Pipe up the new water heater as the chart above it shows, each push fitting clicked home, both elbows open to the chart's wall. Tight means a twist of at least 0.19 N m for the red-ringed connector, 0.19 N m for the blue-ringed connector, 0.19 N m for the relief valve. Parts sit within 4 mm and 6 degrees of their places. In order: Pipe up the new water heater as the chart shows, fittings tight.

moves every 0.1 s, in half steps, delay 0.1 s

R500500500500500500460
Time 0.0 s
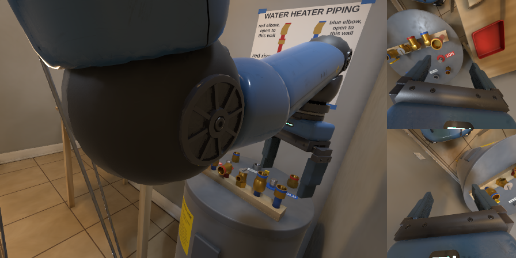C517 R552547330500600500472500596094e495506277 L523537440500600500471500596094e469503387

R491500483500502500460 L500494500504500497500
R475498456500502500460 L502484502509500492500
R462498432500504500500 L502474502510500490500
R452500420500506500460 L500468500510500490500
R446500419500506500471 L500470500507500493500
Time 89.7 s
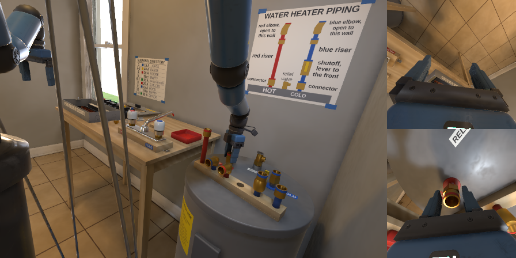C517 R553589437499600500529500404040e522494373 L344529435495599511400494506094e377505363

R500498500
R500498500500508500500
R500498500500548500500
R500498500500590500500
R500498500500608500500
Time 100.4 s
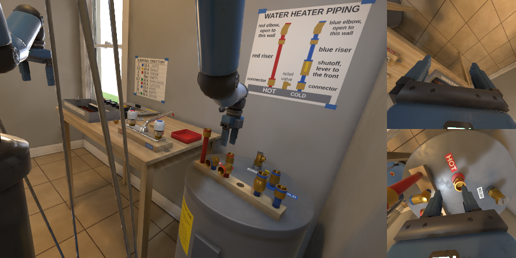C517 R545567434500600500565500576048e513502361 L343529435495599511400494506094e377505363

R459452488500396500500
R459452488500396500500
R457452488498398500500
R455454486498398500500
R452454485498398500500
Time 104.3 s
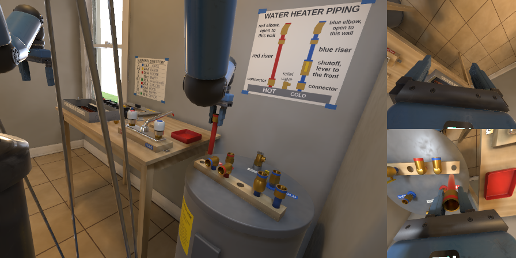C517 R533545430499600501421499561032e509505356 L343529435495599511400494506094e377505363

R589482528
R580492523
R567500520
R543506512
R522508506
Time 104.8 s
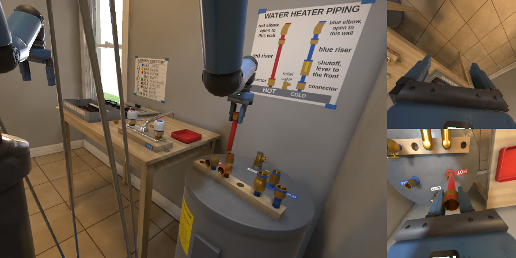C517 R552544437499600500421499561032e518499366 L344529435495599511400494506094e377505363

R506506501
hold
hold
hold
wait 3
R500500500
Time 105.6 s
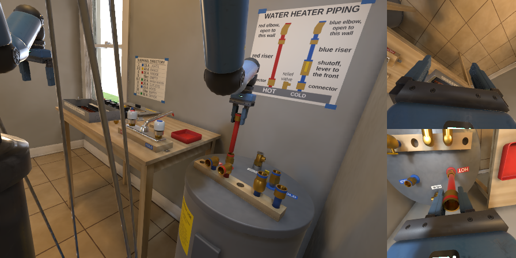C517 R553545437500600501421499561032e518499366 L344529435495599511400494506094e377505363

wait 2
R500504500500500498500
R502508500
R502518498
R500526498
R500528500
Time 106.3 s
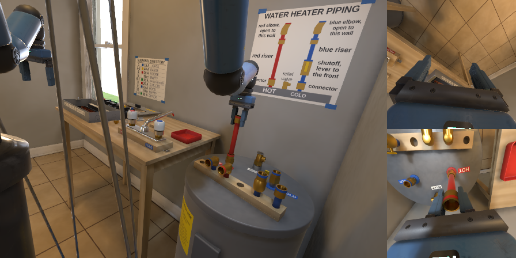C517 R553549437501600500421500561032e518499365 L344529435495599511400494506094e377505363

R500528500
R500528500
R500528500
R500534500
R500546500
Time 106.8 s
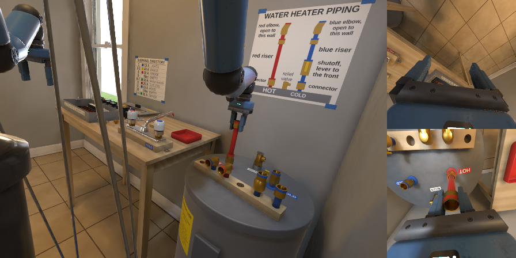C517 R553553437501600501421500561032e518499366 L343529434495599511400495506094e377504363

R502548500
hold
R500548498
hold
R500546498
